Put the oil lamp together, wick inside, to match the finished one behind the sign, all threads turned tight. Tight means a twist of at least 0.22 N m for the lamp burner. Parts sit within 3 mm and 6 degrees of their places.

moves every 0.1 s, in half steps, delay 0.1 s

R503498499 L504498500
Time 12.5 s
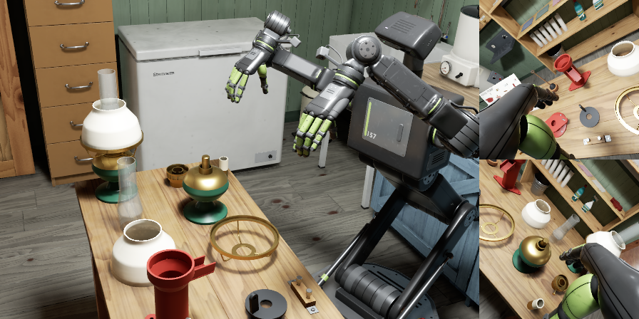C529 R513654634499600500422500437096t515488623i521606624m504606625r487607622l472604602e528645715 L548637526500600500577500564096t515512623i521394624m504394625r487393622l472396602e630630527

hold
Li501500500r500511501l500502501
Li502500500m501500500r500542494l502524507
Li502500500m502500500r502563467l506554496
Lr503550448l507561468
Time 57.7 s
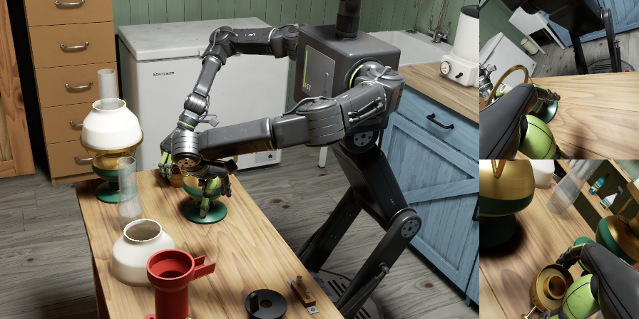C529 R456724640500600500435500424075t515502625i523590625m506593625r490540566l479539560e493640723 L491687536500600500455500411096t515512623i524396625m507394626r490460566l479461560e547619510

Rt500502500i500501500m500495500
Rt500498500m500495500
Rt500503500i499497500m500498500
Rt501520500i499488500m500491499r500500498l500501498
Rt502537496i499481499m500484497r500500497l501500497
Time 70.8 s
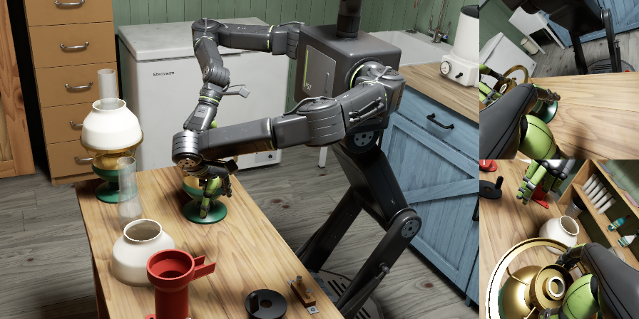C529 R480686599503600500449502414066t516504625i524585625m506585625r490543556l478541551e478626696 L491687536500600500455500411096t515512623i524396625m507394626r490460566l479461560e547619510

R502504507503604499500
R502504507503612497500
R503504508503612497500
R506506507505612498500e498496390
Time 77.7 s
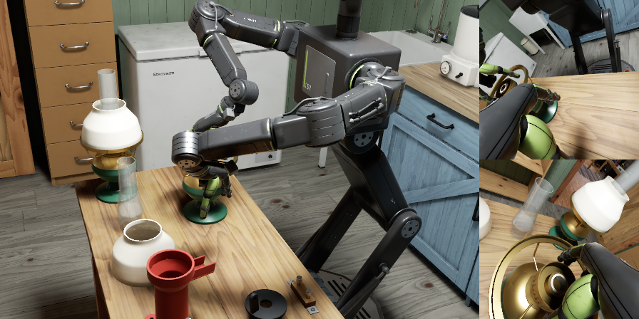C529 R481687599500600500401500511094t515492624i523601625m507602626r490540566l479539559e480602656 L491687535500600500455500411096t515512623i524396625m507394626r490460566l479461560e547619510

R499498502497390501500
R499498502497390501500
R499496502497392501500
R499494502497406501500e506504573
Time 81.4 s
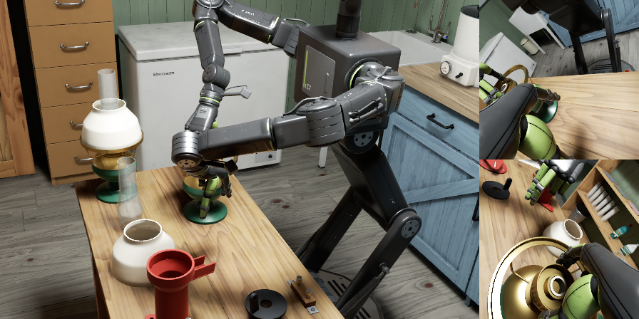C529 R480686599500600500461500408076t515502625i523591625m507594626r490540566l479539559e479600687 L491687535500600500455500411096t515512623i524396625m507394626r490460566l479461560e547619510

Rt500499500m500495500
Ri501500500m500495500
Rm500495500
Rt500506500i500497500m500498499
Rt500516500i499492500m500494499r500500497l500500498
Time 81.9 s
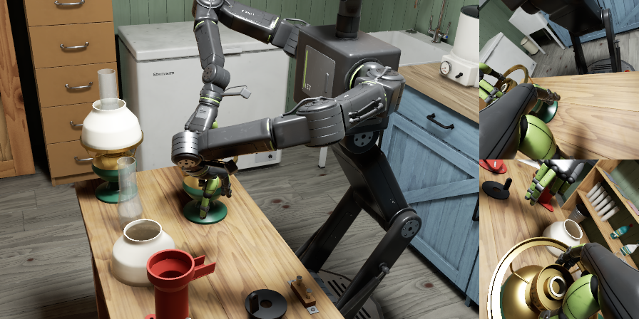C529 R480686599500600500461500408072t515502625i524589625m507588626r490540566l479539559e479600687 L491687535500600500455500411096t515512623i524396625m507394626r490460566l479461560e547619510

Rt501524499i499488500m499490499l501500497
Rt501524499m499488499r500500497
Rt501524498i499487499m500487498r500500497l501501498
Rr500500497l501500498
Rr500500497l500500498
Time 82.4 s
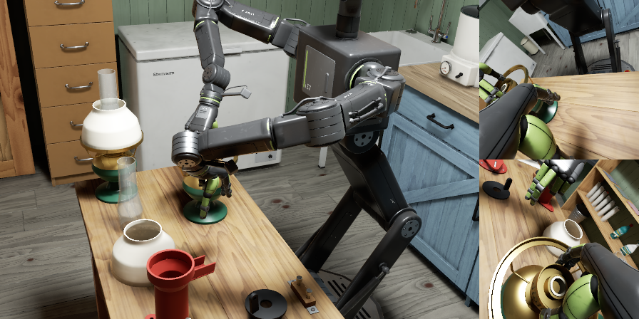C529 R480686599500600500461500408067t516505625i524587625m506587625r490540562l479540556e479600687 L491687535500600500455500411096t515512623i524396625m507394626r490460566l479461560e547619510

Rt500524498r500500497l500500498
hold
R501498503500506500500i499488500r500501498l500501498
R501500503502532501500
R501500503502562501500
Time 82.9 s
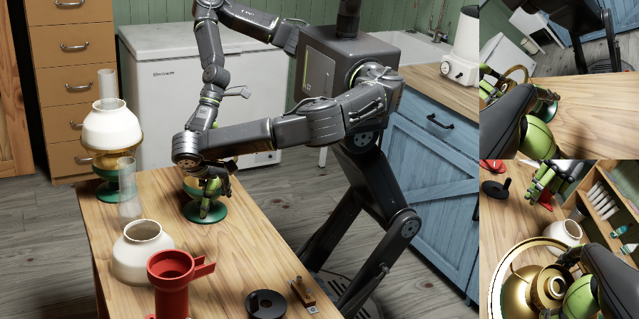C529 R480686599500600500459500409067t515505625i524587625m507587625r490540558l479540553e479601687 L491687535500600500455500411096t515512623i524396625m507394626r490460566l479461560e547619510

R501500503502588501500r500501499l500501499
R501500503503602499500
R501502503503610499500
R501502503503612499500r499501499l500500499
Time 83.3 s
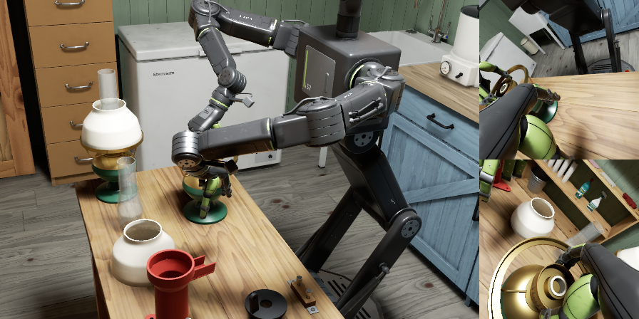C529 R480686599500600500415500447067t515505625i524587625m507587625r490541557l478541552e477606678 L491687535500600500455500411096t515512623i524396625m507394626r490460566l479461560e547619510

R501502503504610500500
R501502503504610500500
R501502503503612497500e514526422
R501502503503612497500e517514429
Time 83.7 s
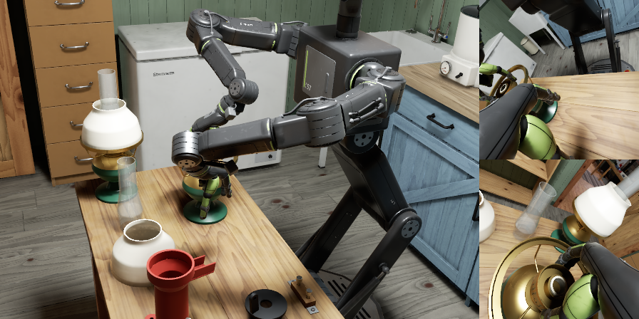C529 R480686598499600500403499526067t515505625i524586625m507587625r490542556l478541551e477611657 L491687535500600500455500411096t515512623i524396625m507394626r490460566l479461560e547619510

R501502503503610497500e519500441
R501504503501610496500e517500451
R501502503501612498500t503524498r500501499e513504466
R501502503501612498500e509506478
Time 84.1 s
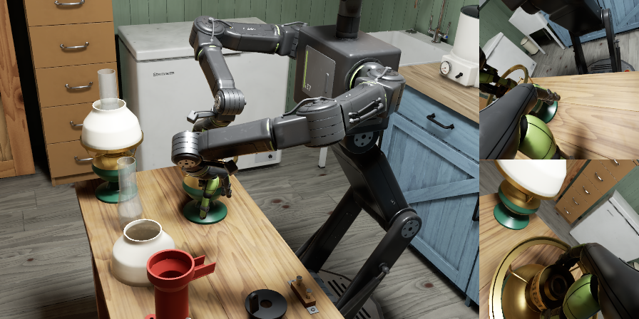C529 R480686599500600501454499589067t514505625i524587625m507587625r490542556l478541551e481612645 L491687535500600500455500411096t515512623i524396625m507394626r490460566l479461560e547619510

R501502503501610498500
R500502500501610498500
R499502502501612498500
R499502502500612500500
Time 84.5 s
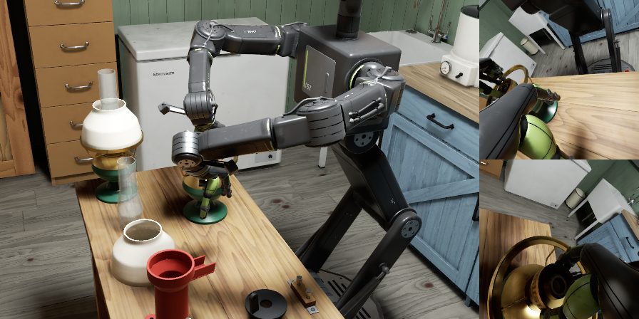C529 R480686599500600501533499594067t516505625i524587626m507588625r490543556l478541551e481615643 L491687535500600500455500411096t515512623i524396625m507394626r490460566l479461560e547619510

R499500502500610500500
R499500502501612498500
R499500502499612497500
R499498502498612499500
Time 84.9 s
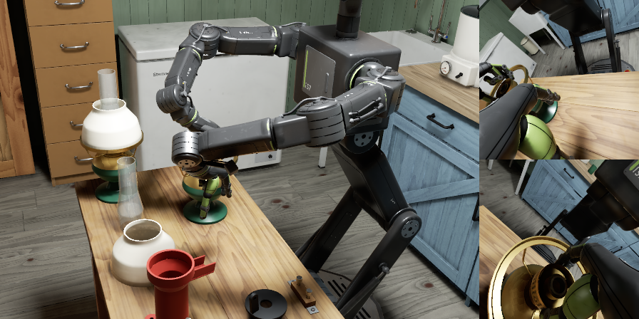C529 R480687599500600501592500540067t516506625i524587626m507588625r490543556l478541551e477619654 L491687535500600500455500411096t515512623i524396625m507394626r490460566l479461560e547619510

R499498502500612500500
R499498502501608498500
R500498500499594497500
R502498501498574499500
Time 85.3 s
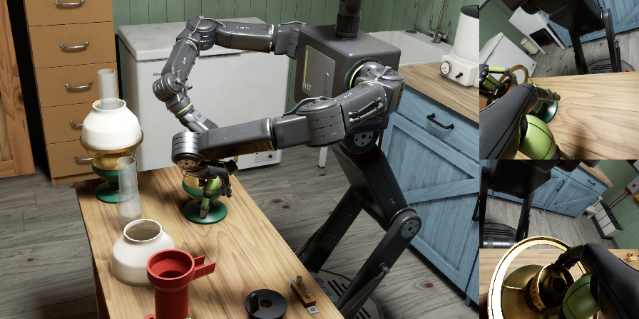C529 R480687599500600501592501461067t516505624i524587626m507588625r490543556l478541551e475617674 L491687535500600500455500411096t515512623i524396625m507394626r490460566l479461560e547619509

R502498501498542499500
hold
R500498500498502499500
hold
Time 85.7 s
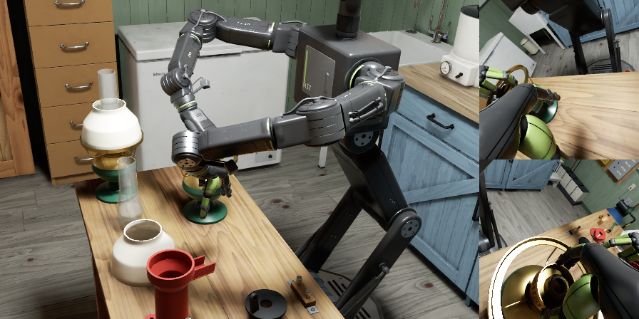C529 R480687599500600501574500432067t516505624i524587626m507587625r490543556l478541551e475615682 L491687535500600500455500411096t515512623i524396625m507394626r490460566l479461560e547619510

hold
hold
hold
hold
hold
Rt500523498
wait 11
R502500501t499513500i499493500m500493500
Rt500501500i500499500m500499500
R503502499t500498500i500502500m500502500
R500502500498496499500t500497500i500504500m500504500
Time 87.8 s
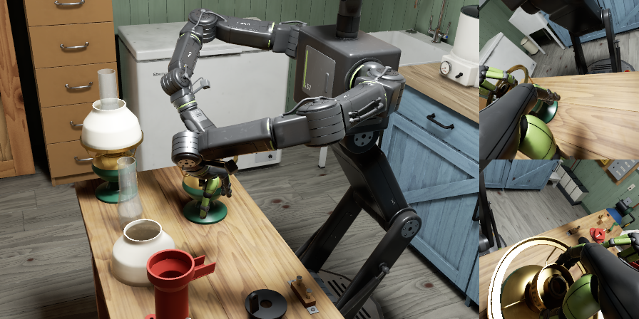C529 R480687599500600500574500432069t516504624i524588626m507588626r490543556l478541551e475615682 L491687535500600500455500411096t515512623i524396625m507394626r490460566l479461560e547619510

R500500500498472499500t500493500i500508500m500509500r500499502l500499501
R501498503499442502500t499494500i500507500m500507500r500498504l500499504
R501500503499414502500t499497500r500498507l501498504
R502498501497396501500i499501500l501500504
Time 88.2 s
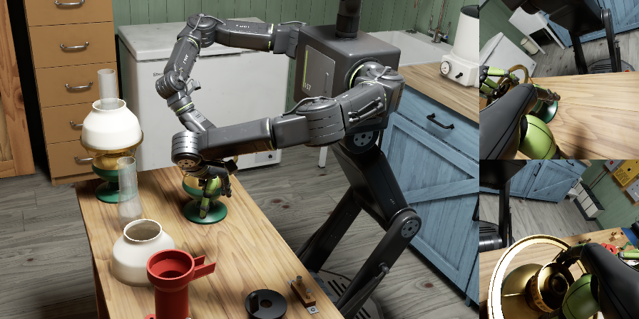C529 R480688599499600500590500456084t516497624i524596626m507596625r490541559l478540553e475618678 L491687536500600500455500411096t515512623i524396625m507394626r490460566l479461560e547619510

R503498499498390499500l501500502
R502500501499390502500r500500502l500500502e515504396
R504500501499390502500r500500502
R504498501499388502500r500500502l500500502
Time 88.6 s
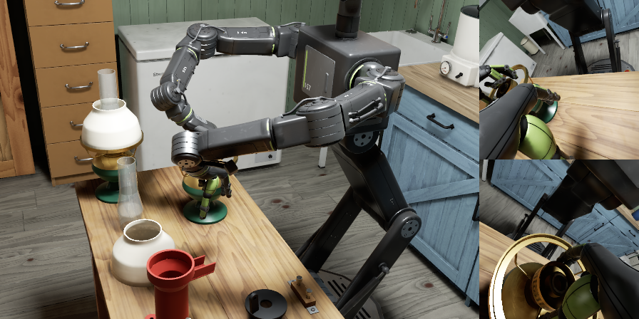C529 R480688599500600499594500535084t515497624i523596626m507596625r490540563l478540557e476620658 L491687535500600500455500411096t515512623i524396625m507394626r490460566l479461560e547619509

R501500503499388502500r500500502
R501500503499388502500l500500502
R501500503499388504500e517474462
R501498503499390504500
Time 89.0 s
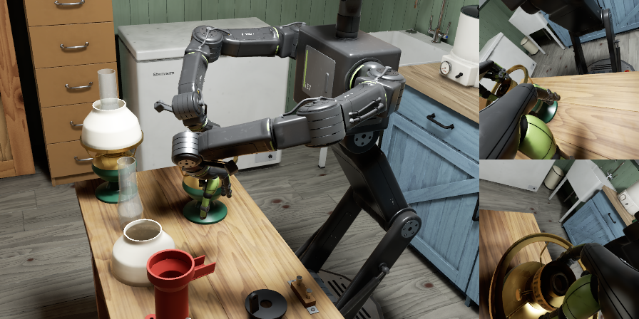C529 R480688598501600499547500588084t515497624i523596626m507596625r490540565l478540558e480619645 L491687535500600500455500411096t515512623i524396625m507394626r490460566l479461560e547619509

R503498503499390502500l501499501
R503498503499390502500
R503498503497390501500
R503498503497390501500
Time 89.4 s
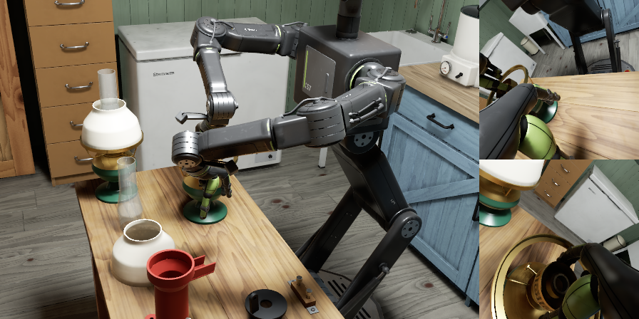C529 R480688598500600500458500591084t515497624i523596626m507596625r490540566l479539560e482612643 L491687535500600500455500411096t515512623i524396625m507394626r490460566l479461560e547619510

R503498503497390501500e494462536
R501498503497390501500
R501498503497390501500e483488571
R503498503497392501500
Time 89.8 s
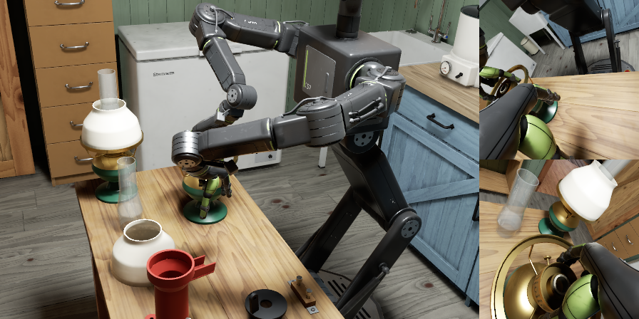C529 R480688598500600500405500530084t515497624i523596626m507596625r490540566l479539560e480604651 L491687535500600500455500411096t515512623i524396625m507394626r490460566l479461560e547619510

R503498503497392501500
R501496503497390501500
R501496503498390499500
R501496503498394499500
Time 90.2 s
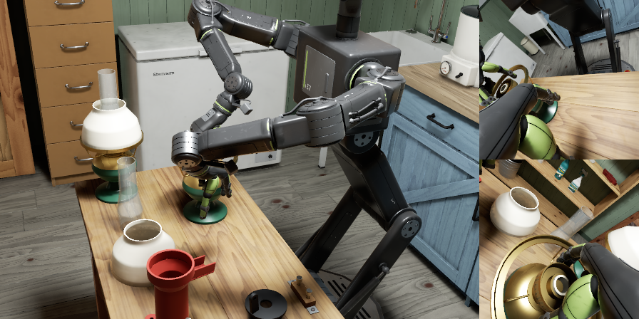C529 R481688598500600501413500451084t515497624i523596626m507596625r490540566l479539560e478602670 L491687535500600500455500411096t515512623i524396625m507394626r490460566l479461560e547619510

R499496502496406500500e505500579
R497496501496426500500e505506553
R497496501498458499500
R498496499498486499500
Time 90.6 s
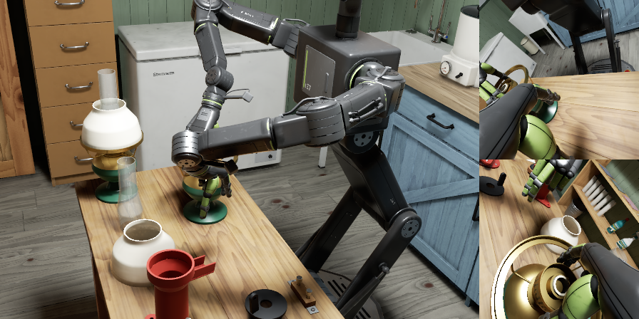C529 R481688599499600501459500409084t515497624i523596626m507596625r490540566l479539560e479602686 L491687536500600500455500411096t515512623i524396625m507394626r490460566l479461560e547619510

R500498500
hold
hold
hold
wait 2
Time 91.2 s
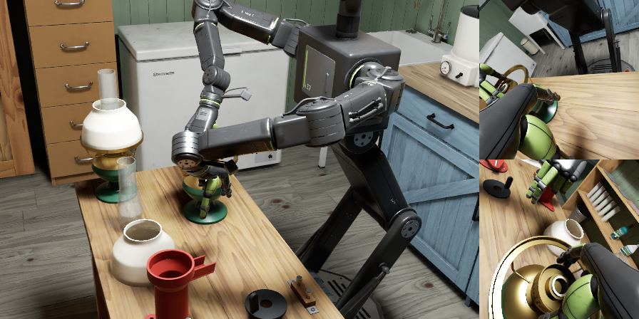C529 R480688599500600500461500408084t515497624i523596626m507596625r490540566l479539560e479601687 L491687535500600500455500411096t515512623i524396625m507394626r490460566l479461560e547619510

hold
hold
hold
hold
hold
R502498501
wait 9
R501496503t500505500i500496500m500495500
R499496502
R499496502t500505500i500496500m500495500
Rt500505500i500496500m500495500
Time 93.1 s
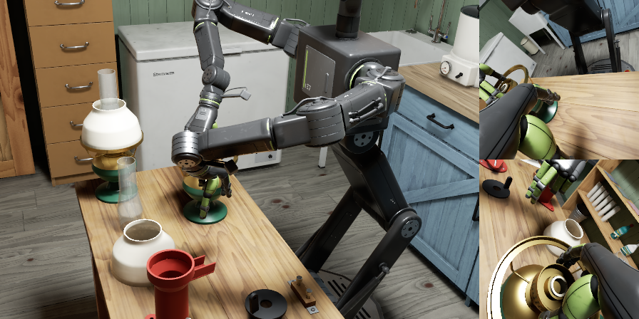C529 R480687599500600500461500408076t515501624i523592626m507592625r490540566l479539560e479601687 L491687535500600500455500411096t515512623i524396625m507394626r490460566l479461560e547619510

Rt499500500i500496500m500495500
R502498501500504500500i500496500m500495500
R501500503500530500500i500496500m500495500
R503500503502560501500i500496500m499500500
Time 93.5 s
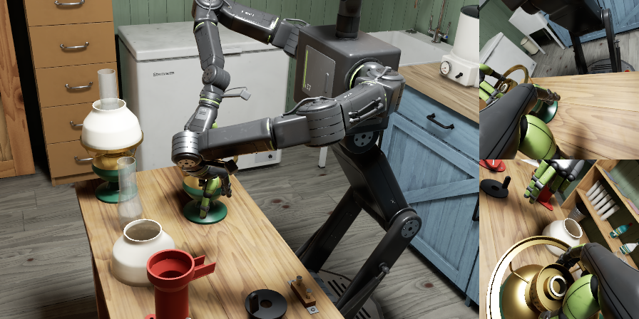C529 R480687599500600500457500410072t515501624i523588626m507587626r490540566l479539560e479601687 L491687535500600500455500411096t515512623i524396625m507394626r490460566l479461560e547619510

R503500503503586499500t500502500i500501500m499499500
R503500503503602499500t501510500i500497500m499495499r500500499l500500499
R503500503502608501500t501519500i499492500m500490499r500500497l501500497
R502500501502610501500t502524499i499488500m500487498
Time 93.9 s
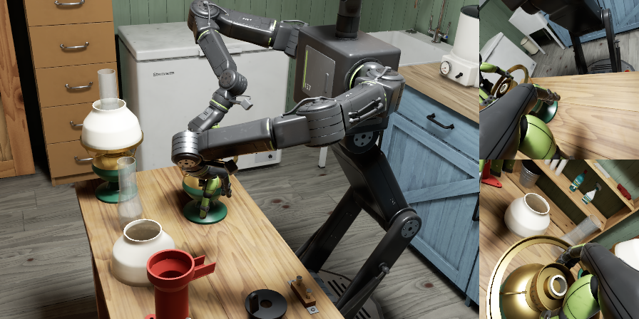C529 R480687599501600500411501454069t515504624i524588626m506587625r490540565l479539559e476607678 L491687535500600500455500411096t515512623i524396625m507394626r490460566l479461560e547619510

R502500501503612499500r500500497l501500497
R502502501504612500500t502525498i499488499m500487498r500500497l501500497e509526407
R503502499504612500500
R503502499503610499500r500500497l500500498e518514427
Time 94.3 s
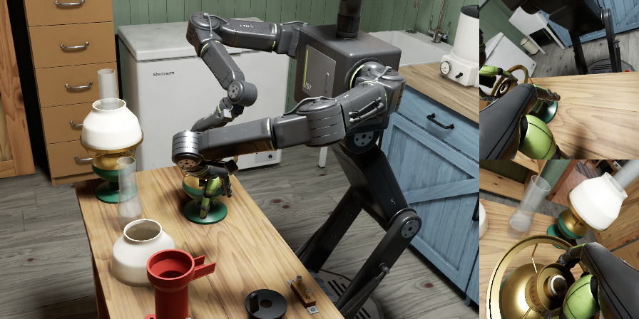C529 R480687599500600500406500534067t514504624i524586626m506586625r490540561l480539555e477612659 L491687535500600500455500411096t515512623i524396625m507394626r490460566l479461560e547619510

R502502501503610499500l500500498e522496433
R500502500503612499500t504525499r500501497e519498445
R500502500503612499500l500501498e515500461
R500502500501610498500e509506476
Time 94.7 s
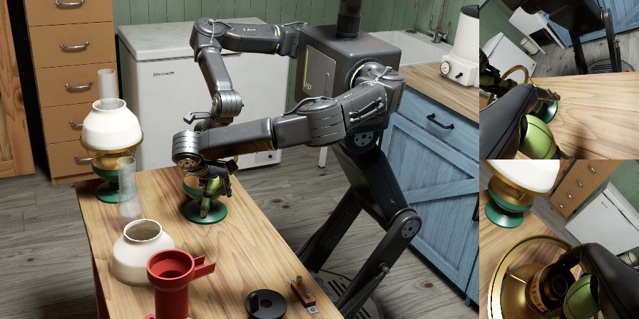C529 R480688599500600500461500592067t513504624i523586625m506586625r490540558l479539553e481613645 L491687535500600500455500411096t515512623i524396625m507394626r490460566l479461560e547619510

R500502500501610498500
R498502499503612499500t505524499r499501499l500501499
R498502499503612499500
R497500501502612501500
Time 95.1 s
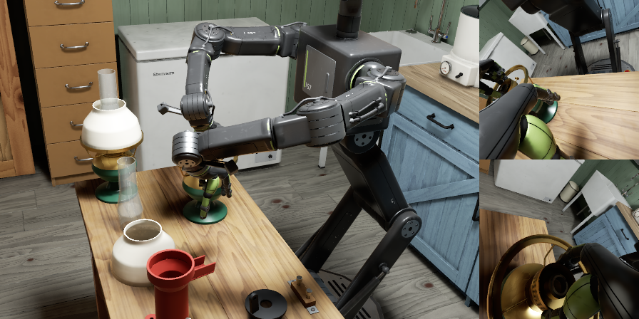C529 R480688599500600500541500591067t513505624i524587625m506587626r490541557l478540552e481616643 L491687535500600500455500411096t515512623i524396625m507394626r490460566l479461560e547619510

R497500501500612500500t505523499i499487500r500501499l500501499
R497500501501612498500
R497500503501612498500
R497500503501612498500
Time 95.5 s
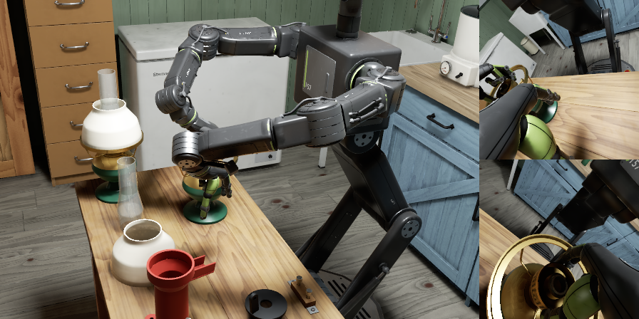C529 R480688599499600500594501533067t515505625i524587626m506587626r490542556l478542551e477620654 L491687535500600500455500411096t515512623i524396625m507394626r490460566l479461560e547619510

R497498503501614498500
R499498504501612496500
R499498504500596496500
R501498503499576497500
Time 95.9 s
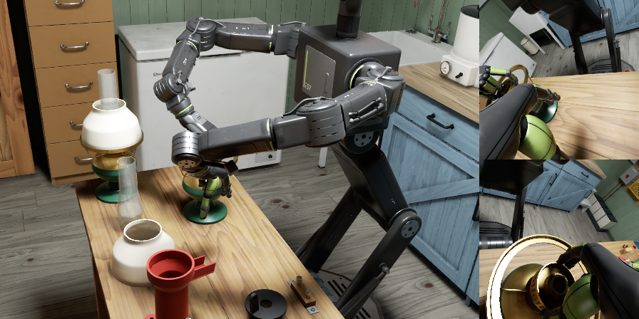C529 R480688599500600501589501455067t515505625i524587626m506587626r490542556l478542551e475619673 L491687535500600500455500411096t515512623i524396625m507394626r490460566l479461560e547619510

R501498503498546499500
hold
hold
hold
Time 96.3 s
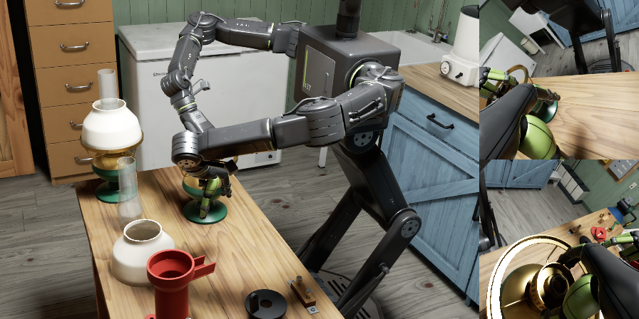C529 R480688599499600501574501432067t515505625i524587626m506586626r490542556l478542551e475617682 L491687535500600500455500411096t515512623i524396625m507394626r490460566l479461560e547619509

hold
hold
hold
hold
hold
Rt502524498r500501500
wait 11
R501496503t501513500i500493500m500492499
Rt500501500i500499500m500499500
R503494503t500498500i500502500m500502500
R501496503498496499500t500496500i500504500m500504500
R501496503498470499500t501493500i500508500m500510500r500499502l500499501
R499498502498440499500r500497503l500499503
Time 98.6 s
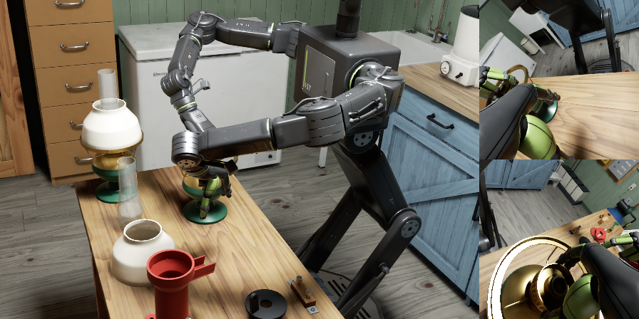C529 R480688599500600501574501433072t514502624i524589626m506589626r490543556l478542550e475617682 L491687535500600500455500411096t515512623i524396625m507394626r490460566l479461560e547619509

R498500499497416501500t500497500m501505500r500499503l501498506
R500500500497398501500m501501499r500499506
R502500501497390501500t500501500l500500502
R503500499497388501500l500500502
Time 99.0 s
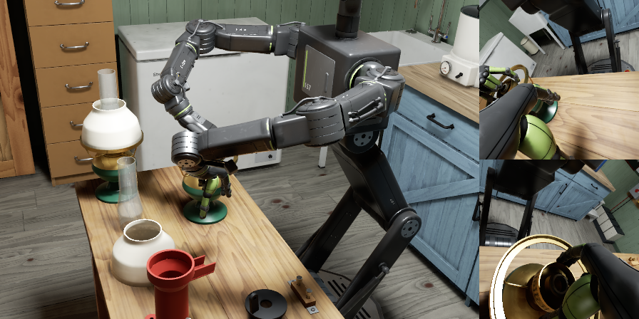C529 R480688599500600500599500484085t515496624i524596626m506597626r490541560l478539556e475621668 L491687535500600500455500411096t515512623i524396625m507394626r490460566l479461560e547619510

R502498501499390502500r500500502
R504498501499390502500r500500502e522490416
R501500503499388502500r500500502l501500502
R501500503499388504500
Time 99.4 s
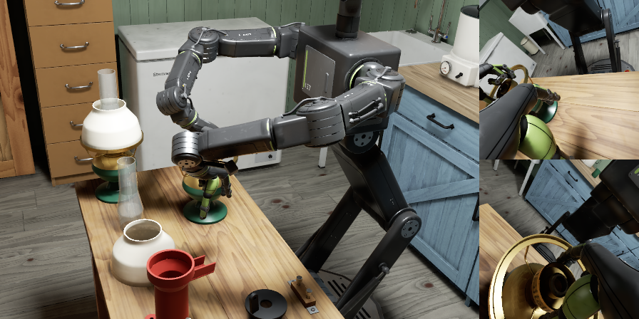C529 R480688599501600500579500562084t515497624i524596626m507597625r490541565l478539558e478621650 L491687535500600500455500411096t515512623i524396625m507394626r490460566l479461560e547619509

R501500503499390504500
R501498503497390501500
R501498503497390501500e507464492
R501500503499390502500
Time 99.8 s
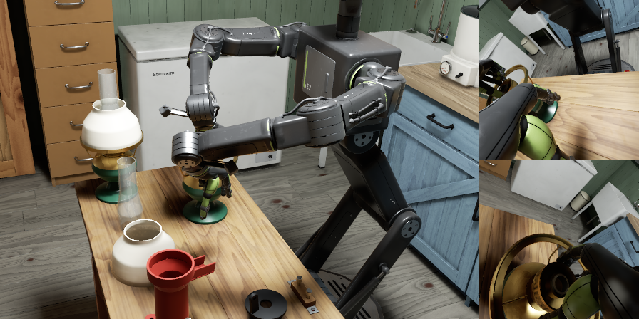C529 R480688599500600500508500600084t515497624i524596626m507597625r490541566l479539559e481617643 L491687535500600500455500411096t515512623i524396625m507394626r490460566l479461560e547619509

R504498501499390502500
R503498503497390501500
R500498504497390501500
R501498503497392501500
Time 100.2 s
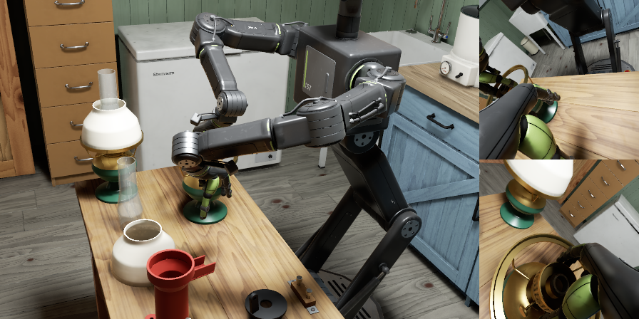C529 R480688598500600500432500573084t515497624i524596626m507597625r490541566l479539559e481609646 L491687535500600500455500411096t515512623i524396625m507394626r490460566l479461560e547619510

R501498503498390499500
R503496503498390499500e489472577
R503496503497390501500
R502496501496392500500e496480593
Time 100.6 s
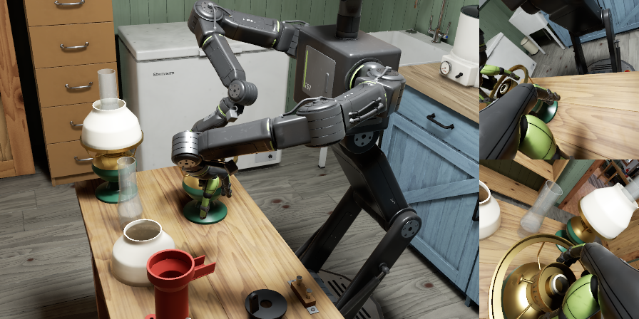C529 R480688599500600500400500500084t515497624i524596626m507597625r490541566l479539559e479602660 L491687535500600500455500411096t515512623i524396625m507394626r490460566l479461560e547619510

R501498503496392500500
R499496502497394501500
R499496502497406501500e506502573
R498496499496426499500e502512555
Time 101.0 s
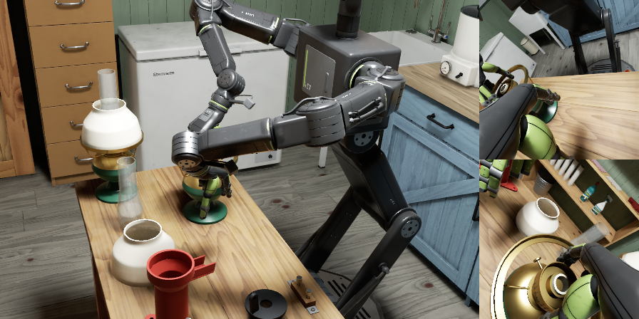C529 R481688599500600501431501428084t515497624i524596626m507597625r490541566l479539559e479599679 L491687535500600500455500411096t515512623i524396625m507394626r490460566l479461560e547619510

R498496499496458499500
hold
R500498500500498500500
hold
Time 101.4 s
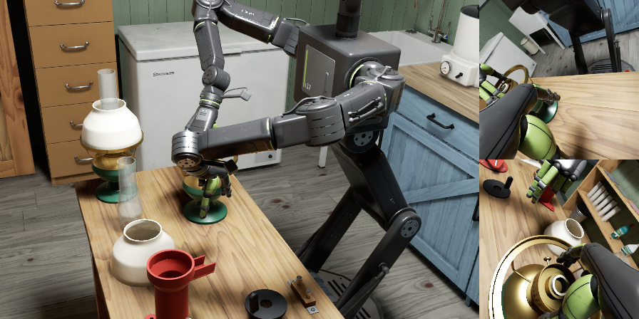C529 R480688599500600500461500408084t515497624i524596626m507597625r490541566l479539559e479600686 L491687535500600500455500411096t515512623i524396625m507394626r490460566l479461560e547619510

hold
hold
hold
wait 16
R501496503t500505500i500496500m500494500e498514506
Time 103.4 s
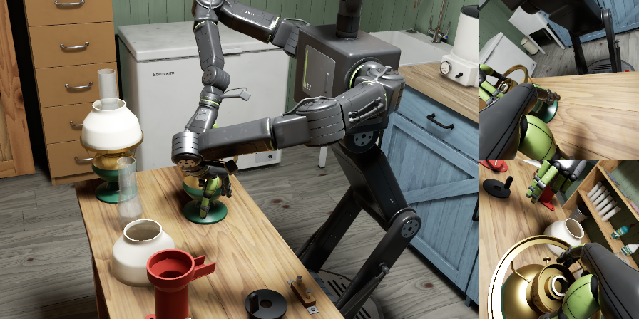C529 R480688599500600500461500408084t515497624i524596626m507597625r490541566l479539559e479599686 L491687535500600500455500411096t515512623i524396625m507394626r490460566l479461560e547619510

R501494503e498514510
Rt500505500m500495500
Rt500505500i500496500m500495500
R502496501t500505500m500495500
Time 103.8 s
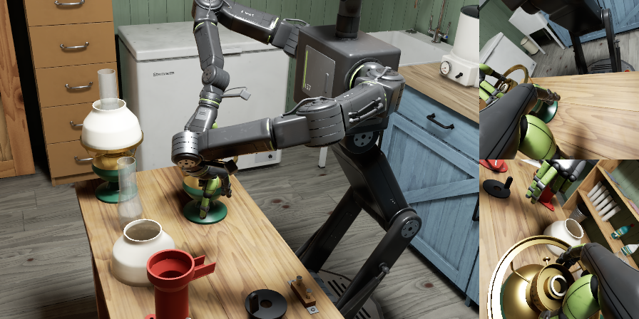C529 R480687599500600500461500408075t515502624i524592626m507591625r490541566l479539559e479601687 L491687535500600500455500411096t515512623i524396625m507394626r490460566l479461560e547619510

R502498501500506500500t499500500i500496500m500495500
R504498501500530500500t500499500i500496500m499500500e492528499
R503500503500560500500
R503502503502590501500t501509500i500498500m500496500
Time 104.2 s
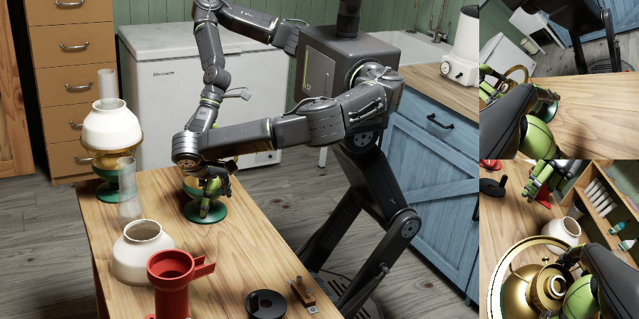C529 R480687599500600500453500412071t514503624i524588626m506588625r490541566l479539559e478603687 L491687535500600500455500411096t515512623i524396625m507394626r490460566l479461560e547619510

R501502503503606499500t501526499i499490500m500487499r500500498l500500498
R502500501503614499500t503540494i498481499m500480497r500500497e493516396
R502502501504616500500t503542492i498479499m500478496l501500497
R502502501504616500500t503543491i498478498m500478495r500500497e509512390
